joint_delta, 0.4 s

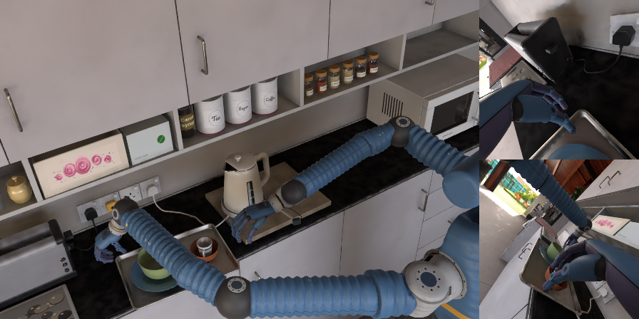R joints 113 -6 -98 89 60 -19 50, 576 520 965, 7 49 -87, 19 85 49, 29, tips 15 20 144, 23 64 142, 6 64 142, -10 65 137. L joints 118 69 -106 57 73 -73 69, 795 917 940, 15 -18 -97, -26 -95 14, 31, tips 15 -18 145, 23 -64 142, 6 -64 142, -10 -65 137. Torso joints 226. Camera -547 1109 2210, 72 -38 -58, -50 -86 -6

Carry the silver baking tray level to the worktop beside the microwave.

R391464559452482446398499t500499500i500500500m500500500 L476495486485510531503501t500500500i500500500m500500500r500500500 T499
